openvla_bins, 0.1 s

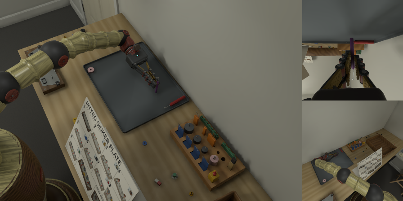R 18 -86 1437, 58 79 -19, 79 -48 38, 10. Base. Camera 1196, -1 -58 -81

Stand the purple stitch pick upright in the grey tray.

128 128 128 128 131 126 0 128 128 128
